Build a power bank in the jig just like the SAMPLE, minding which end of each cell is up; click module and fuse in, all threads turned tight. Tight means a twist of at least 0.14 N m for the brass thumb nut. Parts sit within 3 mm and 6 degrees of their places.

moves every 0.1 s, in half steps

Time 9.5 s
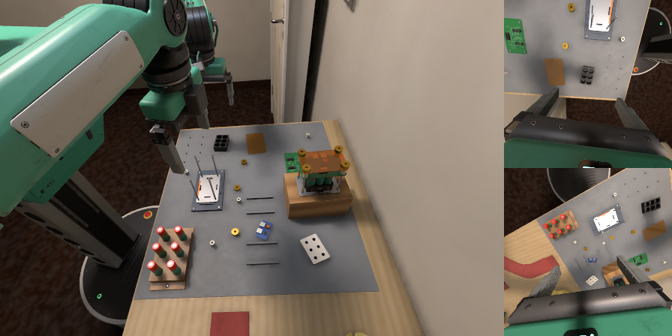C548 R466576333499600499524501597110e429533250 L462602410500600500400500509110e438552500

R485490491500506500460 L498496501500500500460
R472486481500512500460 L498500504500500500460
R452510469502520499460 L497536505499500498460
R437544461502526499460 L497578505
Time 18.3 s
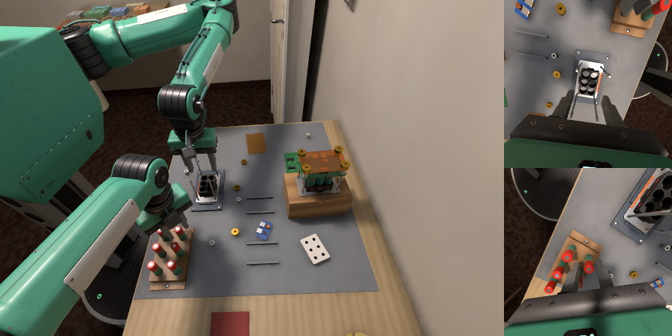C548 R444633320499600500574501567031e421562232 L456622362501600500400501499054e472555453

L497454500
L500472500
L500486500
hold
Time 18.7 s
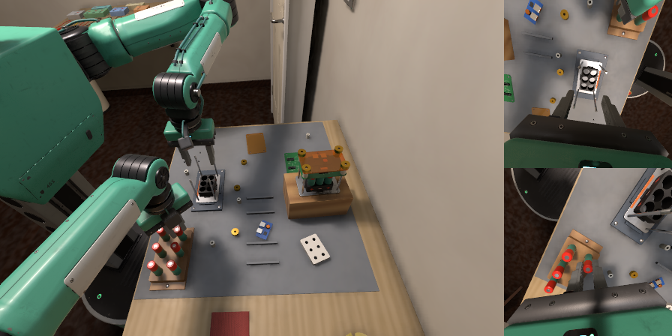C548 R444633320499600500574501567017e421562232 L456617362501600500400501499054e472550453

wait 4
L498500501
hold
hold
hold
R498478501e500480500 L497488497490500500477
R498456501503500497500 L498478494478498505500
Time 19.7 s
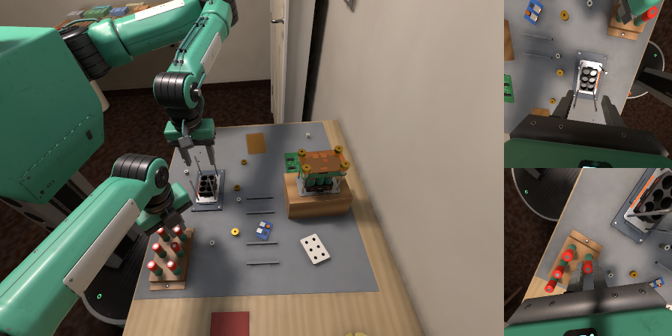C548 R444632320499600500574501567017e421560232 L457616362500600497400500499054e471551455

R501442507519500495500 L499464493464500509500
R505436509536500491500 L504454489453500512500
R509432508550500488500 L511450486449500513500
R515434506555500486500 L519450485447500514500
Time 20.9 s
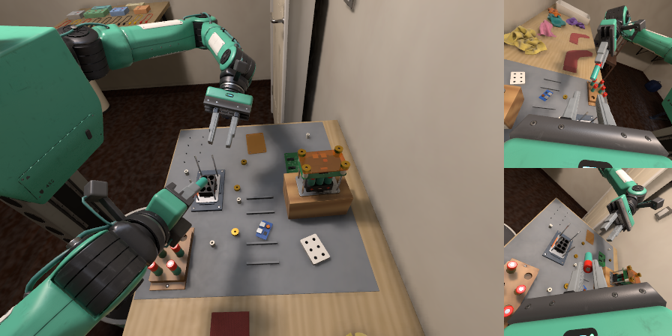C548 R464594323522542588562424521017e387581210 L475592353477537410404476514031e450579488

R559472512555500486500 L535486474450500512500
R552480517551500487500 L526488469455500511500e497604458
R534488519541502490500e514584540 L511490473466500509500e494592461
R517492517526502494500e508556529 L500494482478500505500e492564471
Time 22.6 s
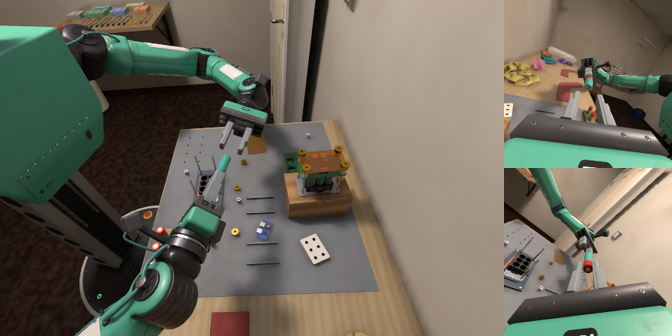C548 R476589327524500597553416487017e389605219 L481589346475500403406474524031e448603480

hold
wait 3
L495494484500502500500e509514480
L491490466500504500500e517524463
L490490456
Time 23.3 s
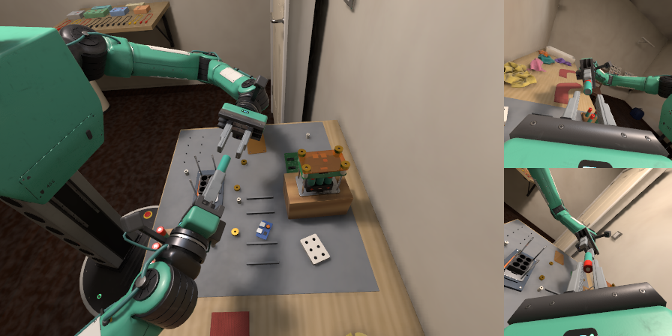C548 R476589327525500597553416487017e390605219 L480588342473500404407474526031e450606476

L489494458
L490496469
L493496482
hold
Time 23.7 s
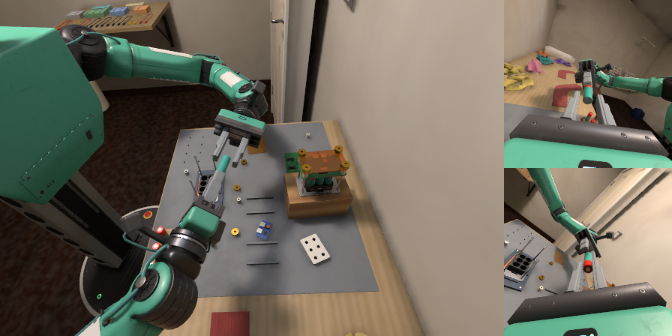C548 R476589327524500597553416487017e390605219 L479587336473500404407474526031e453607471

hold
L497498500500500500469
L497498500
hold
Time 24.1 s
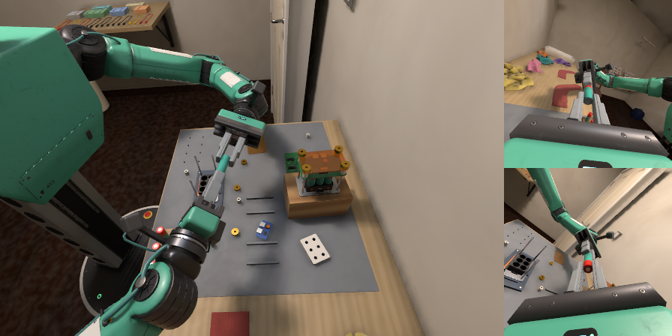C548 R476589327524500597553416487017e390605219 L479587335473500404407474526017e453607471

hold
hold
hold
R498498501500500500511
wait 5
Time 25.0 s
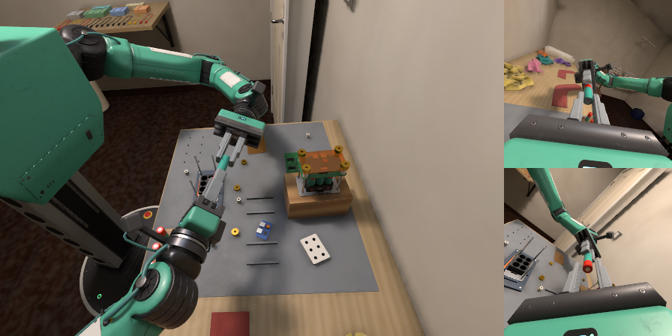C548 R476589328524500597553416487028e390605219 L479587336473500404407474526017e453607471

R495498491 L499500508502500499500
R491498474 L502500522509500498500
R481500461491500502500 L494502531522500495500
R467504457478500505500 L479506538538500490500
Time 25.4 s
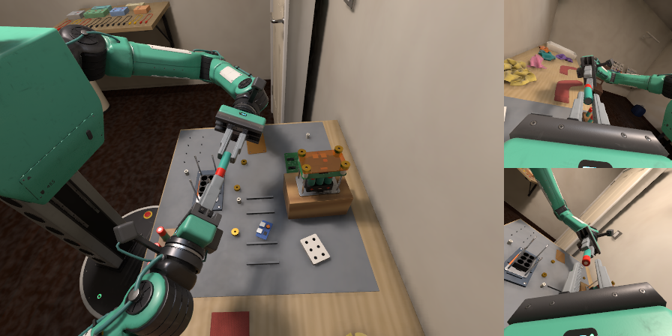C548 R475589323524503597554416489028e386603216 L479588339474508404406473523017e453602475

R452510469465500508500 L466508541548500486500e511394542
R439514488453500512500 L459510538553500486500e512394531
R433518500449500513503 L458514534553500486500e514406514
R434522505447502514500 L457516530553500486500
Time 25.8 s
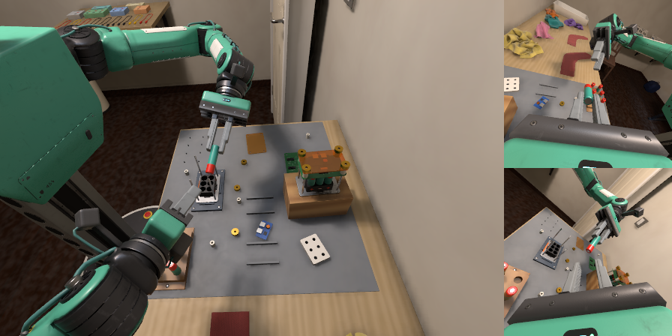C548 R462593319523535591560421515028e381584208 L471591347477546414404477513017e455580482

R435526506447500514500 L455518527553500486500
R435528509447500514500e523434500 L455522527553500486500
R436532511447500514500e539440510 L455526527552500488500
R439536511448500512500e549450516 L457530527552500488500
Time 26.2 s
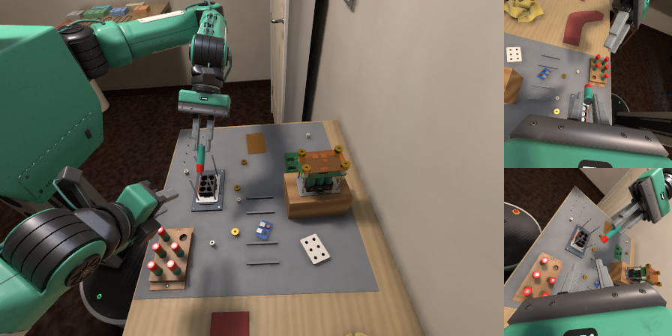C548 R448599320518570569568440543031e385569207 L461597353484578439401484504017e460566479

R445542509448500512500e563456526 L463536525554500487500
R448546506447502514500 L468540521553500486500
R453554505447502514500 L474546519553500486500
R461558503447500514500 L484548518552500488500e539464414
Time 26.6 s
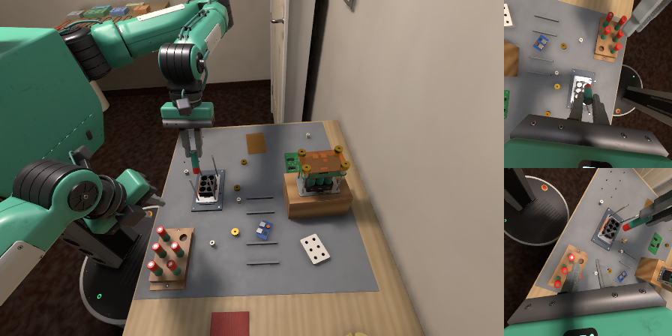C548 R437610321510593536572468561031e400561214 L455606358494597475400494499017e468557464

R472558497449500513500 L491552515544500490500
R481558495453500512500 L495562509529500492500
R487550497464500509500 L495560507516500495500
R493536501481500505500 L497542503
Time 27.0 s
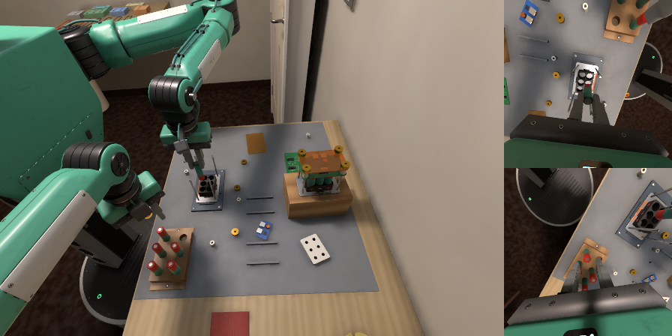C548 R433623320502600502574497567031e417558228 L454619360500600499400500498017e473556451

R494520499 L497524500
R496508498
R497500500500500500500
hold
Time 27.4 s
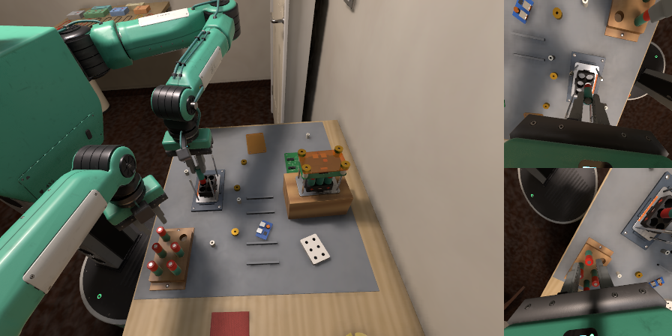C548 R433626320501600500574500567031e418559229 L454623360501600500400501498017e473558451

hold
hold
hold
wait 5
L497502500
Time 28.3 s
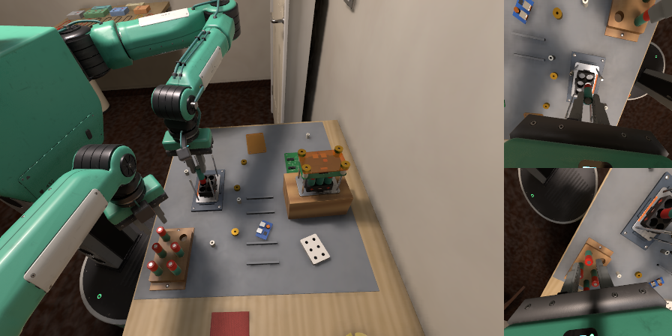C548 R433626320501600500574500567031e418559229 L454623360501600499400501498017e473558451

L496508501501500502500
L497510503
L498510501
L500510500
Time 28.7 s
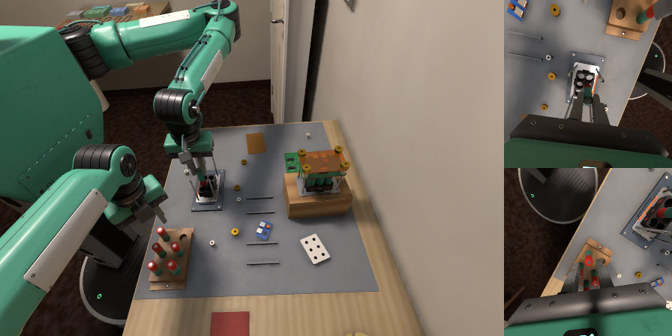C548 R433626320501600500574500567031e418559229 L454625361500600500400500498017e473560451

L497508500
L497508500
L497510500
L498510501
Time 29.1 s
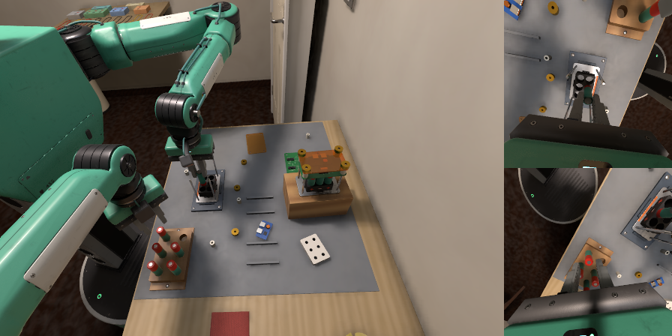C548 R433626320501600500574500567031e418559229 L454628360500600500400500498017e474561451

L498510501
L498510501
L499510498
L499508498
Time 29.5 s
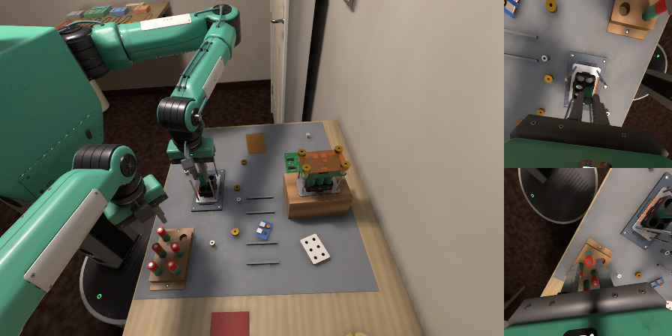C548 R433626320501600500574500567031e418559229 L454630360500600500400500498017e474563450

L498508501
L498508501
hold
hold
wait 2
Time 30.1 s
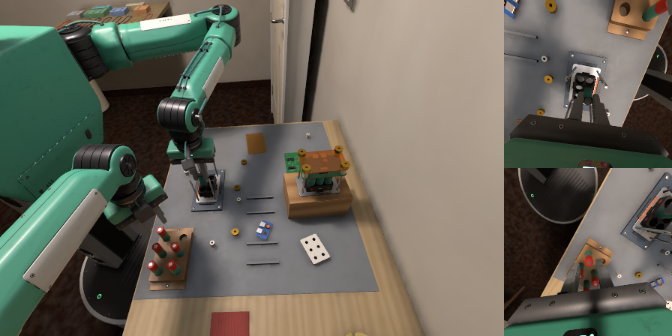C548 R433626320501600500574500567031e418559229 L454630360500600500400500498017e474563450

hold
hold
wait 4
R502510499498500501500 L497504503
R503522497500500503500 L497500503500500500510
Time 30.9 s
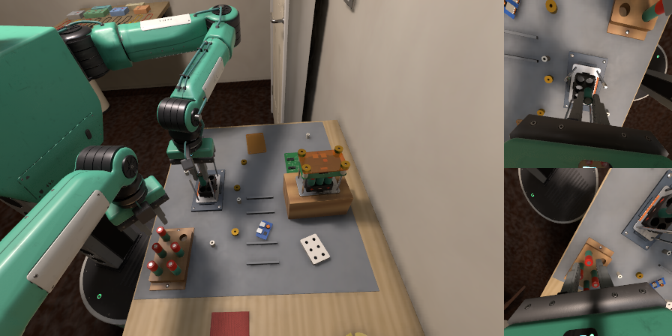C548 R433628320500600499574501567031e419560230 L454630360500600499400500498017e474563451

R502528499 L497498503500500500506
R497528500
R496520501
R498512501500500500500 L498496501
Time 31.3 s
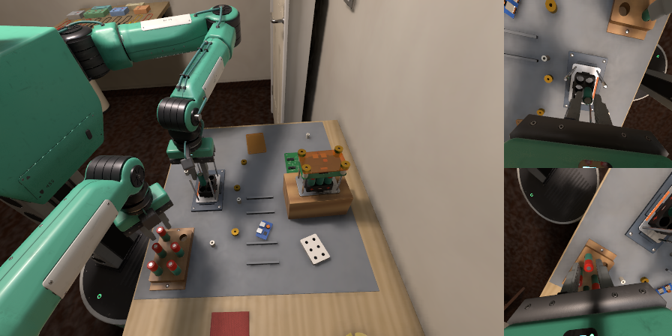C548 R433633320499600500574501567031e419563230 L454630360500600499400500498023e473563451

L500486500e500486500
R498500501500500500469e503496503 L500470500
R497498500 L497452500
L497444500
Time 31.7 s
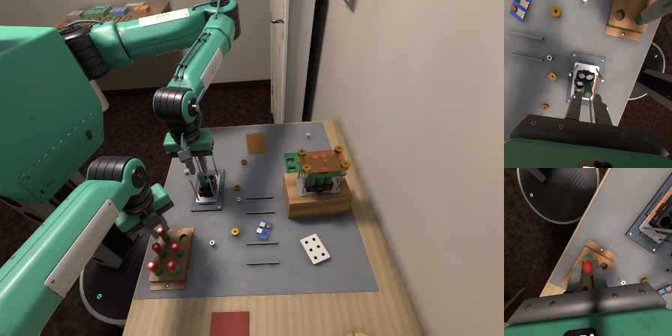C548 R433633320499600500574501567017e419563230 L454623361500600500400500498023e473558451

L497454500
L498470501
L500486500
hold
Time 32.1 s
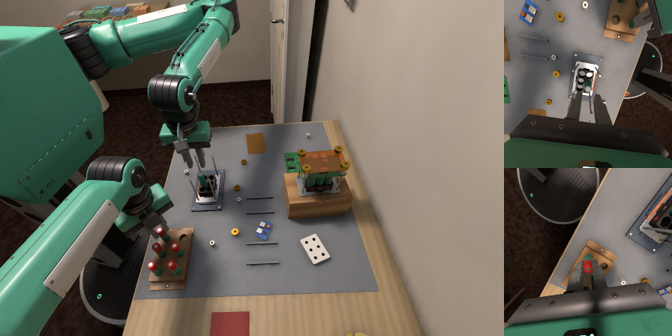C548 R433633320499600500574501567017e419563230 L454617361500600500400500498023e473555452

hold
R498480501 L496494501501492507508
R498458501503500500500 L493488501503484516500
R501444504519500495500 L493482501503474526500
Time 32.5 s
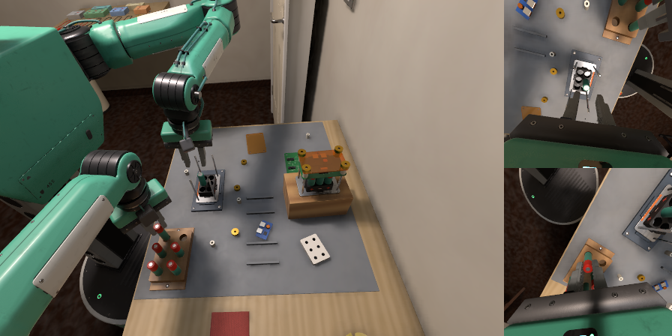C548 R433629320499600501574501567017e418561229 L453616361494600500400494492031e473555452

R503440507538500490500 L490476500504466533500
R508438509550500485500 L490472498502464537500
R512436511554500484500 L492472496499462540500
R517436512557500485500 L493472498496462539500
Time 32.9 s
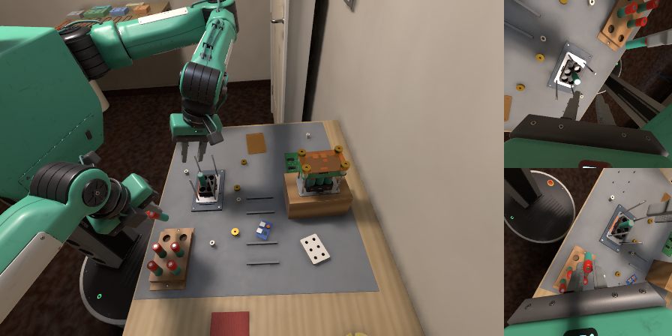C548 R436614322510592539572467560017e401563215 L452610360464593494414464463031e472558456

R522438511557500485500e410528449 L496474498493462539500e489518534
R526440510557498485500e418530463 L499472496489462537500
R533440509557498485500e432538473 L502472496488462536500
R540446508557500485500e448542483 L503472495485462535500
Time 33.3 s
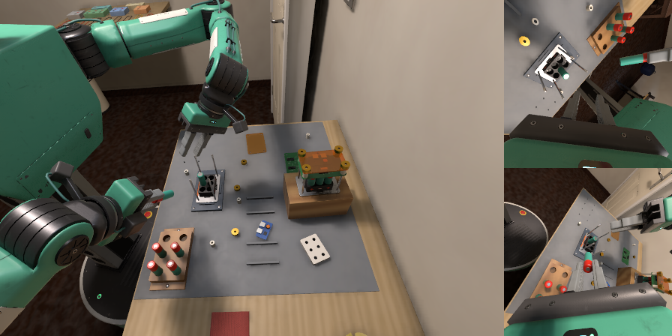C548 R442601324518565574566437540017e384570207 L452604359444578474441440446031e468562464

R546452509557500485500 L505472493484462534500
R551456512557500485500 L508470494480462532500
R553462514557500485500 L511472494477462532500
R550470521555500486500 L513474494476462530500
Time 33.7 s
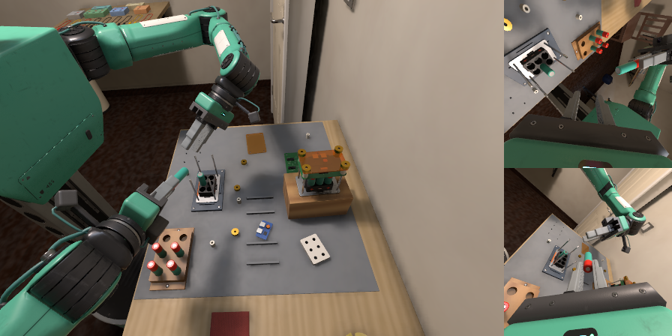C548 R454591327524527594558419508017e378583207 L454598357438557446475420445031e462569475

R544478526551500487500 L518474493473462527500
R529488526539500491500 L521476491471460524500
R512494521525500495500 L521478491469462522500
R502496512513500497500 L522478490466462522500
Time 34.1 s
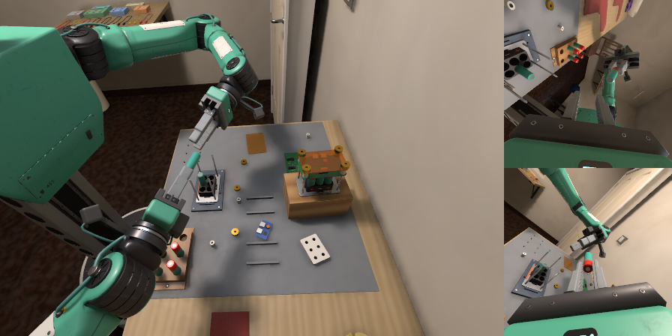C548 R460589331524501597553416487017e380603214 L459592355450531419506408461031e453577485

L526480487467462519500e460558530
L521484485467464514500e461572519
L516488482468466511500e462582507
L509492485476476509500e472568500
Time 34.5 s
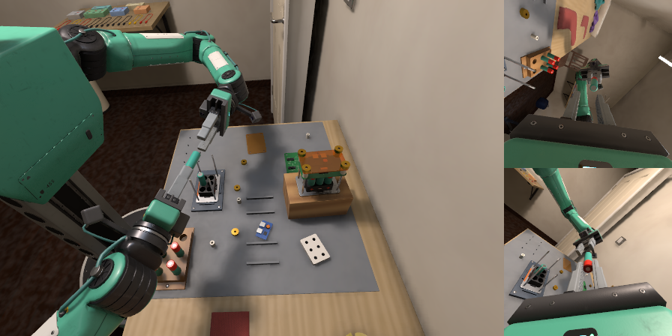C548 R460589331524500597553416487017e380604214 L464589352471505404523403488031e445591490

L502496490485486504500
L499496493493492501500
L497498497
hold
hold
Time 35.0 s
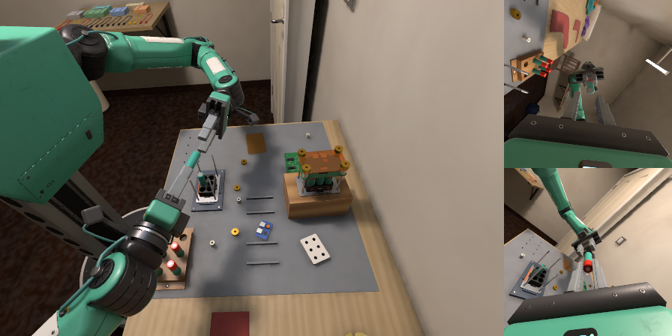C548 R460589331524500597553416487017e380604215 L464589351475500403524403494031e442597490

hold
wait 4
L495494484498502501500e510516481
L492490465498504501500e521528465
L489492455e523532458
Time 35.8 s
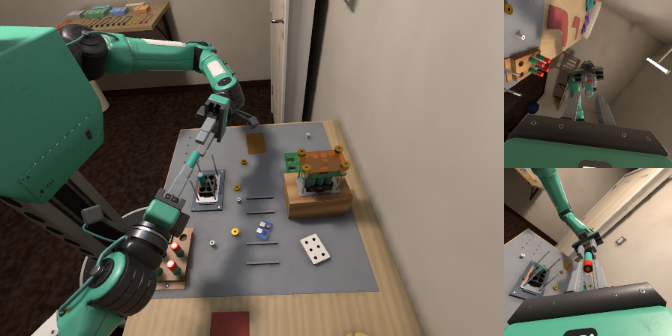C548 R460589331524500597553416487017e380604215 L464588346474499404525403494031e444599486

L487496456e521528460
L489496468e517518471
L493496482
L497498493
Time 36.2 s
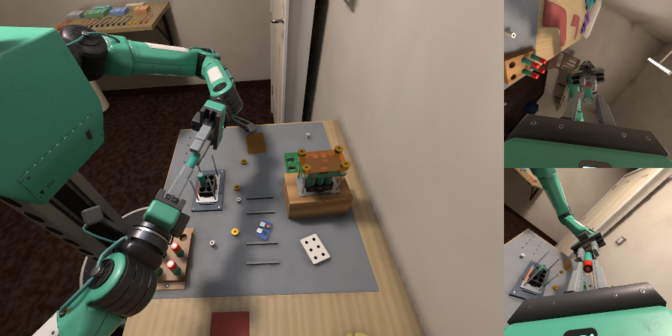C548 R460589331524500597553416487017e380604214 L462587340474499404525403494031e448603481

hold
R498498501
L498498501500500500469
hold
hold
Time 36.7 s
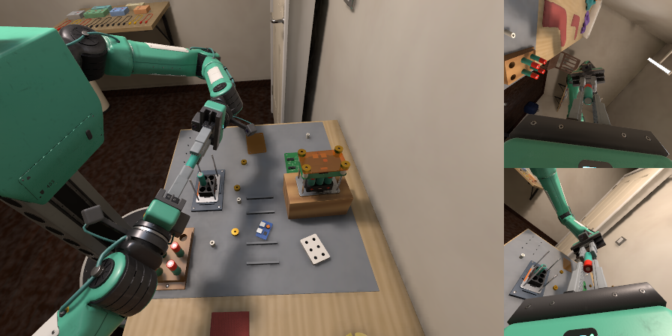C548 R460589331524500597553416487017e380604215 L462587340474499404525403494018e448603480

hold
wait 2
R497498500500500500511
hold
hold
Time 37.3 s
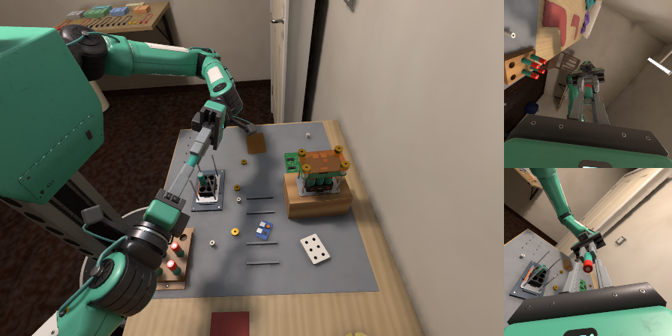C548 R460589331524500597553417487028e380604214 L462588340474499404525403494017e448603480

hold
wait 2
R497498493 L498500507503500497500
R491498476 L501502517507500497500
R487502462490500500500 L500504526522500495500
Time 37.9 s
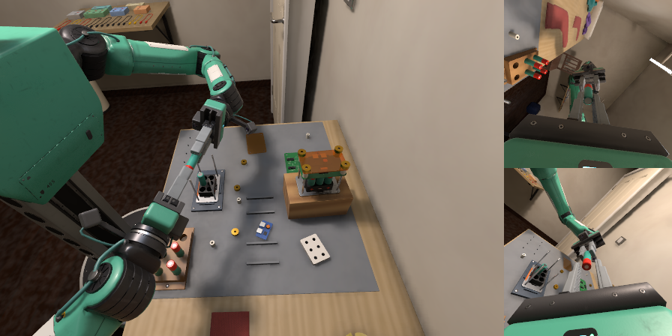C548 R459589329524500597554417487028e378604214 L463588341474502404524403491017e448601482

R482506455477500503500 L498508530538500490500
R477510459465500508500 L495512532550500485500
R472518466453500512500e491402466 L491518533553500486500
R470526473449502513503e497406474 L490522532554500487500
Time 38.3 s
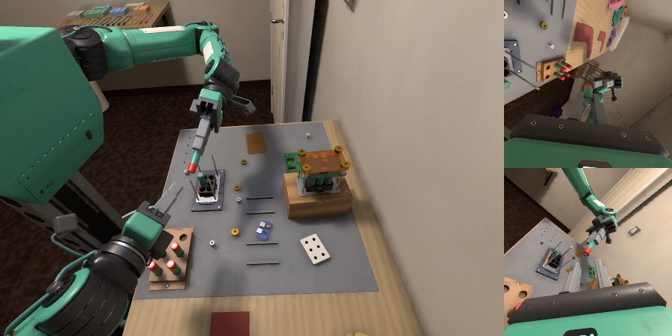C548 R455592320523525594558419508028e373588206 L462591348476537410515410459017e451580487

R471532477447502514500e505426483 L488526530554500487500
R472540481447500514500e519446495 L489530527553500486500
R476544483447500514500e535452505 L491532523553500486500
R480548488446500513500 L494534521554500487500
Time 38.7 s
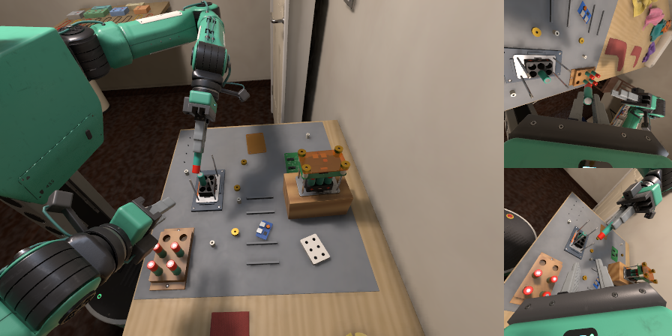C548 R449601316519562576566434537031e377574205 L460599354482571432507432427017e456566483

R483548488446500513500 L492534519554500487500
R486548489447502514500 L495534519553500486500e541450436
R487546490449502513500 L497532518553500486500e542452428
R488546489449500513500 L498532517554500487500e541454418
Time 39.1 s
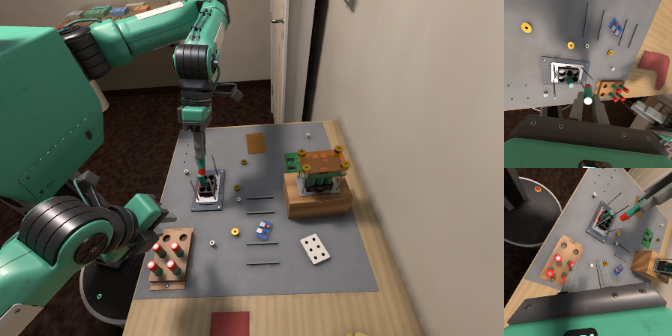C548 R446612313512588545572460558031e390568209 L459607358491594466502466406017e465556470

R490544488447500514500 L500532516554500487500
R491542489449502513500 L500538513544500487500
R492538491450502512500 L498552507526500491500
R495532494462500507500 L497556505513500497500
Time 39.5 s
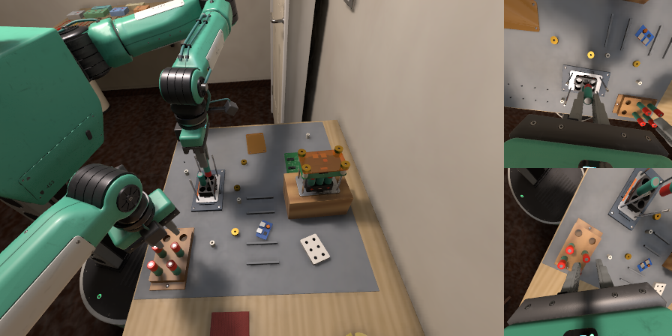C548 R444621310504599513574488566031e407564220 L460614360499600496501496400017e472551454

R497526500481500505500 L497542505504500499500
R496520501494500502500 L496524501
L496508498
L497500500
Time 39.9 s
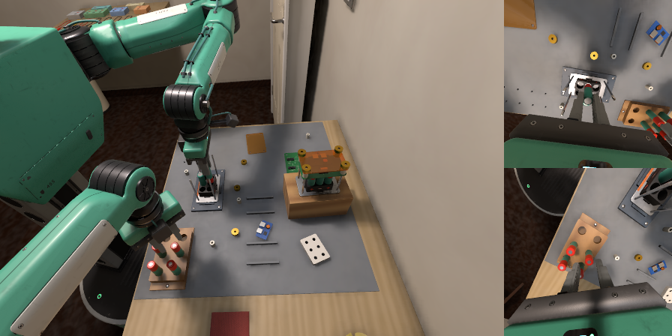C548 R444626309500600499574500567031e412564223 L460623361500600500501500400017e473555452

hold
hold
hold
hold
R500498500
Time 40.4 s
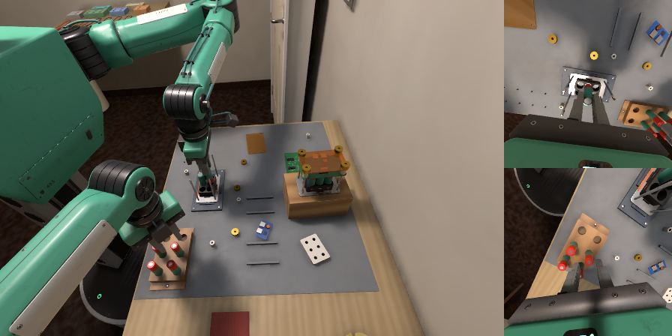C548 R444626309501600500574500567031e412564223 L460623361500600500501500400017e473555452

hold
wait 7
L497500500
L496504498
L494506499
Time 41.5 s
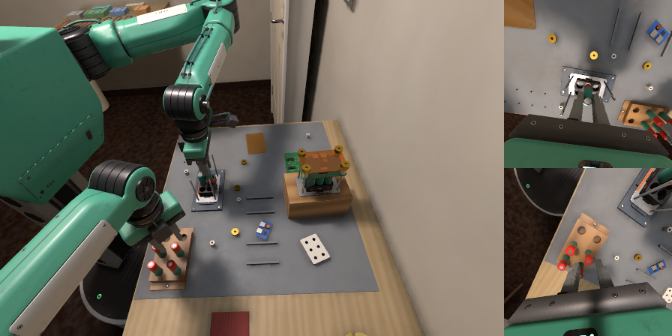C548 R444626309501600500574500567031e412564223 L459623360500600499501499400017e473555452

L494508499
L496508501
L497508500
L498508501
